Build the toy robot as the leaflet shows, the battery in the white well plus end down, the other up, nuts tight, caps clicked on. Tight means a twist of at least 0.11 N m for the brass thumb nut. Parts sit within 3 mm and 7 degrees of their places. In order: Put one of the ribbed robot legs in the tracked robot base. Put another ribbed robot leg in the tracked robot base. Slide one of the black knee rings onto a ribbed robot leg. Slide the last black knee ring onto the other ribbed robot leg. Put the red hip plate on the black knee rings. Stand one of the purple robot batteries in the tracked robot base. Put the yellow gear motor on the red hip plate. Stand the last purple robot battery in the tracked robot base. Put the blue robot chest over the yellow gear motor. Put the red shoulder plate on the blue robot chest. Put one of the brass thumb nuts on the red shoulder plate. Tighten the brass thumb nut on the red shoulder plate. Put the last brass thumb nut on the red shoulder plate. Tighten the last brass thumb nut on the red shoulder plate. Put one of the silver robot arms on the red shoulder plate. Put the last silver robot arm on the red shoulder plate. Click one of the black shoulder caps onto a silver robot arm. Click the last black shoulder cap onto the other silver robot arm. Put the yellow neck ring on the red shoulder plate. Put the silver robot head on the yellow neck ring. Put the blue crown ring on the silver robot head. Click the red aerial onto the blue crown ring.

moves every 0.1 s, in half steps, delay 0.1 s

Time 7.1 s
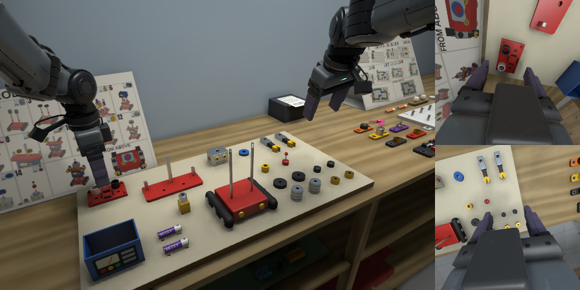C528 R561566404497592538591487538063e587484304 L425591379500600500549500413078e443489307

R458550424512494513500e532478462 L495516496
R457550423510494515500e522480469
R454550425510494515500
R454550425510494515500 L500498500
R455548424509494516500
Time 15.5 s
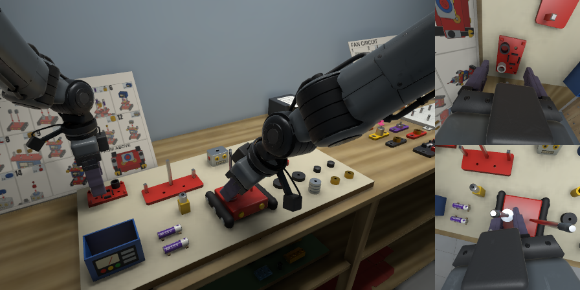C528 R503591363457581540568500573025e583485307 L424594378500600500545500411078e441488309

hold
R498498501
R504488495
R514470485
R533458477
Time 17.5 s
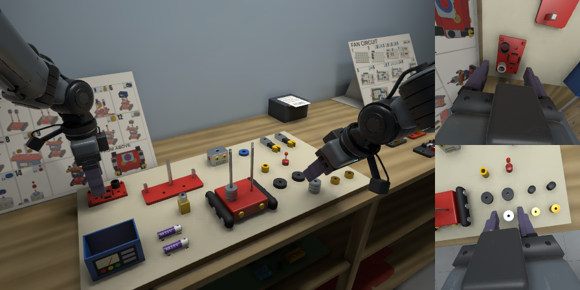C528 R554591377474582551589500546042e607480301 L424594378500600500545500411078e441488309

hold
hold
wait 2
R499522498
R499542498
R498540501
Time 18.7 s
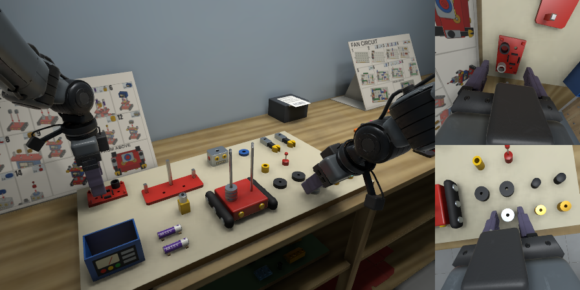C528 R554600377474582551589500546042e603483306 L424594378500600500545500411078e441488309

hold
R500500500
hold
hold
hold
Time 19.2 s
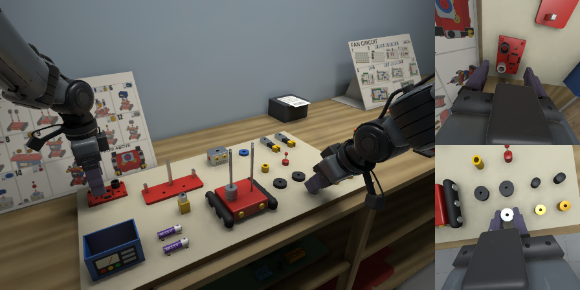C528 R554600377474582551589500546025e603483305 L424594378500600500545500411078e441488309

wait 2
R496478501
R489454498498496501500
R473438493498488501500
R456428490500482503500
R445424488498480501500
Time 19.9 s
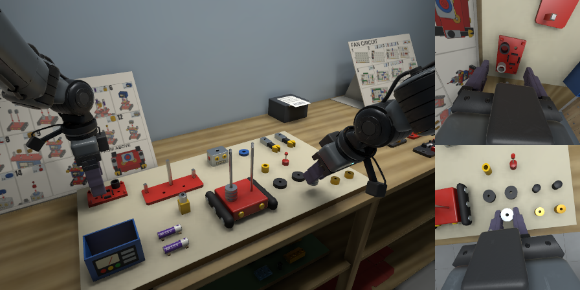C528 R551591376472582549587500549025e607480301 L424594378500600500545500411078e441488309

R442426487498478501500
R442426487498478501500
R441426486498478501500
R439428487498476501500
R439430487497476502500
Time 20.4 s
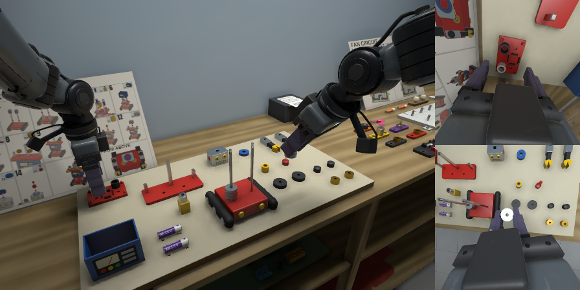C528 R535569373462583541575502566025e611476297 L424594378500600500545500411078e441488309

R434440483497474502500
R428456482498472501500
R442486487500478503500
R464512491500486503500
R485516496498492501500
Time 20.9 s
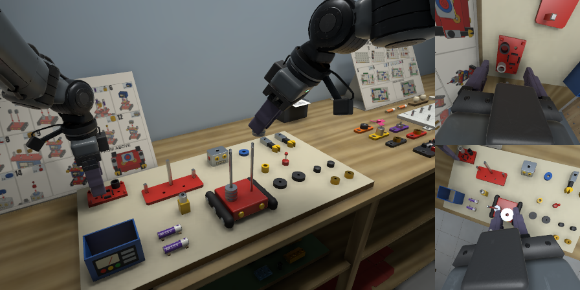C528 R517556369452583529557504582025e609479300 L423594378500600500545500411078e441488309

hold
R500500500
hold
hold
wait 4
R500502500
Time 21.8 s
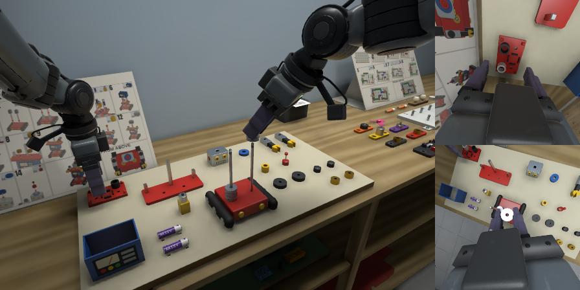C528 R515558368451583526554505584025e608480301 L424594378500600500545500411078e441488309

R501506502
R500510503
R498512501
R500510500
R501510502
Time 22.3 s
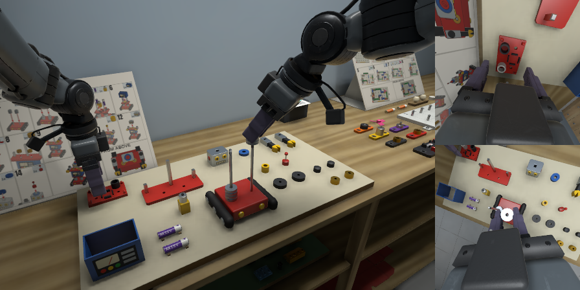C528 R515561369451583527554505584025e608480302 L424594378500600500545500411078e441488309

R501510502
R501510502
R501512502
R501510502502502499500
R501508502504502499500
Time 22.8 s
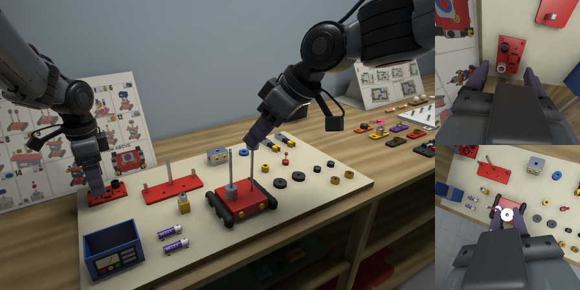C528 R515564369451583526554505584025e607481303 L424594378500600500545500411078e441488309

R500506500506500498500
hold
hold
R500524500502500499500
R499552498506500498500
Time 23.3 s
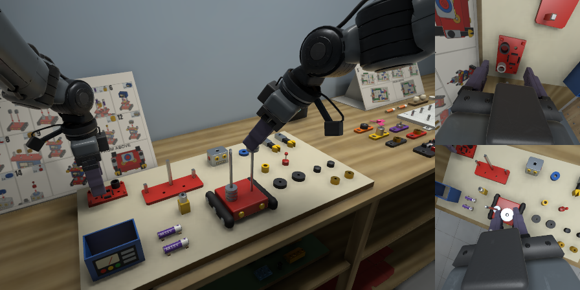C528 R515565368452583529554502584025e607481303 L424594378500600500545500411078e441488309

R499574498
R499586498
R500580500
R500566500
R500546500
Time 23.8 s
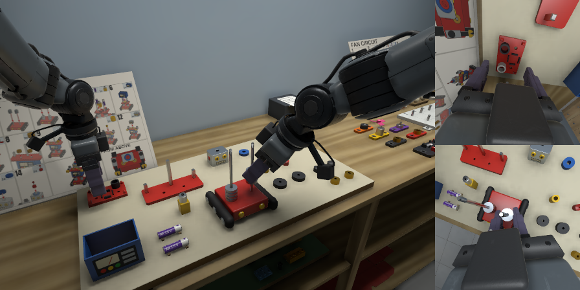C528 R515586368452582531555500584025e601485309 L424594378500600500545500411078e441488309

R502526499
R502510499
hold
hold
R500502500500500500510
R500502500500500500509
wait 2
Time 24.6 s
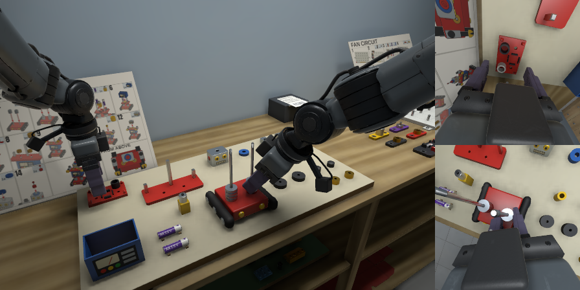C528 R515591368452582531554500584025e598487312 L424594378500600500545500411078e441488309

hold
hold
R507488495
R518468487
R532458487500504500500
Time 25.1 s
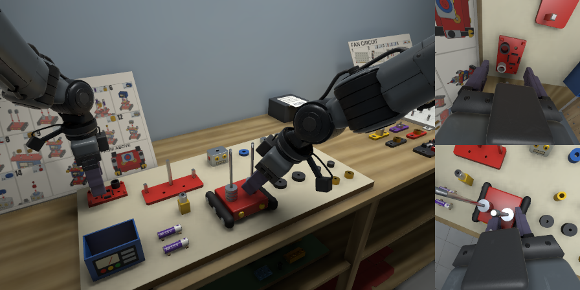C528 R515590368452582531554500584034e599487312 L423594378500600500545500411078e441488309

R542458500500514500500
R540476518500522500500
R534502537500530500500
R528518549500534500500
R526524550500534500500
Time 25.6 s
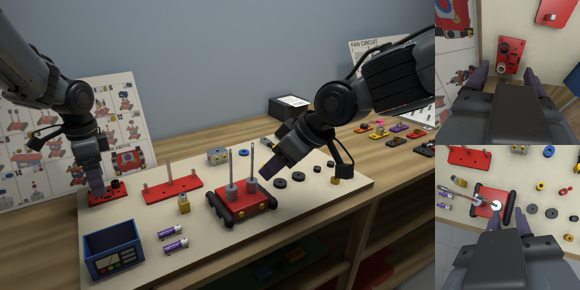C528 R525583370458582538567500574034e604482304 L424594378500600500545500411078e441488309

R528524549500534500516
R528522549500534500500
R525526541500528500500
R515534528502520499500
R508532514502512499500
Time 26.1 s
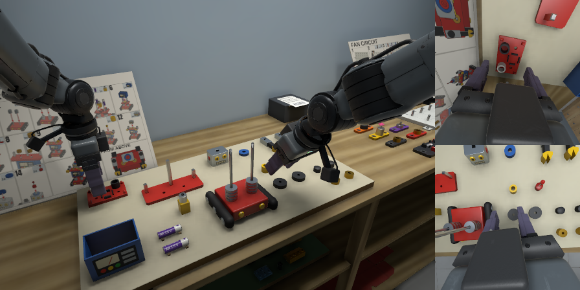C528 R533590384471582549587501550049e595485307 L424594378500600500545500411078e441488309

hold
hold
R502500499
hold
hold
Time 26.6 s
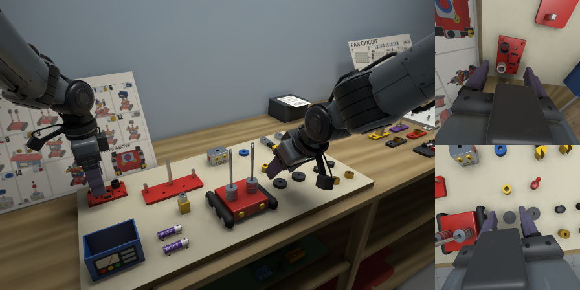C528 R534594386474582551589500545050e592486309 L424594378500600500545500411078e441488309

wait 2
R500518500
R501534502
R500532503
R500524500
R500512497498500501500
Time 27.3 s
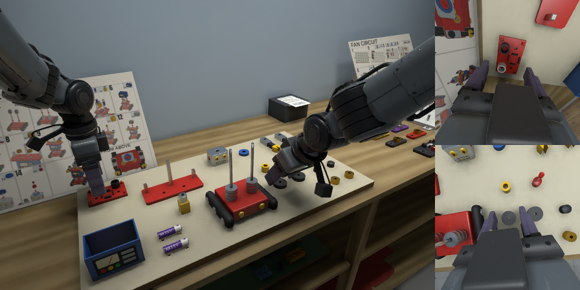C528 R534599386474582551589500545050e589488313 L424594378500600500545500411078e441488309

R502504499
hold
R500500500500500500474
hold
hold
hold
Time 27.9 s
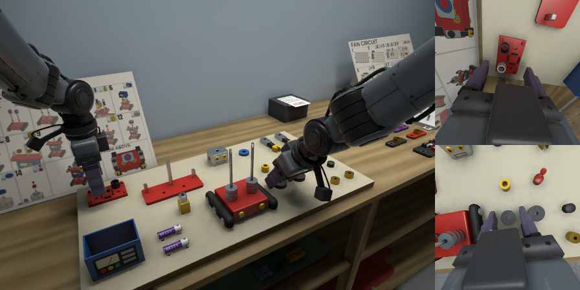C528 R534601386474582551589500545050e589488314 L424594378500600500545500411078e441488309

hold
hold
hold
hold
R499474498
R496444498500498500500
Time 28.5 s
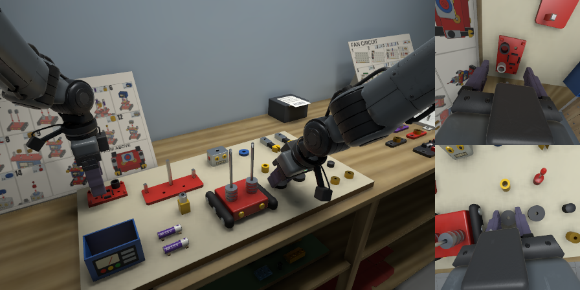C528 R534600386474582551589500545033e589488314 L424594378500600500545500411078e441488309

R491424491500496500500
R483410490500494500500
R478402486500494500500
R477402485500494500500
R470408479498492501500e507474458
